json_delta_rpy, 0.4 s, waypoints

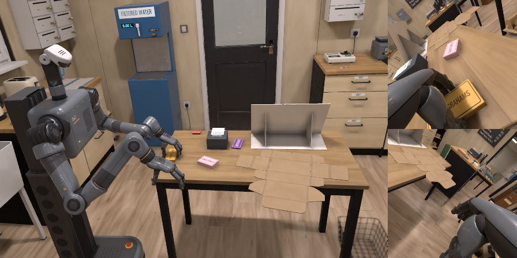R 548 -230 993, 0 0 -100, 100 0 0, 96, tips 17 -13 122, 29 106 123, 6 107 125, -18 107 121. L 462 276 817, 0 -1 -100, -100 2 0, 59, tips 17 -8 124, 27 -83 125, 6 -83 125, -16 -84 121. Base. Camera 806 -1220 1725, -12 89 -44, 99 9 -8

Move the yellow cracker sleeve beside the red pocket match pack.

{"left": {"position": {"x": 0.0, "y": 0.0, "z": 1.1}, "grip": 0.44, "thumb": {"thumb_x": 1.1, "thumb_y": -13.0, "thumb_z": -1.0}, "index": {"index_x": -0.5, "index_y": 7.7, "index_z": -0.5}, "middle": {"middle_x": 0.0, "middle_y": 2.2, "middle_z": -0.5}, "ring": {"ring_x": 0.0, "ring_y": 1.2, "ring_z": -0.1}}}
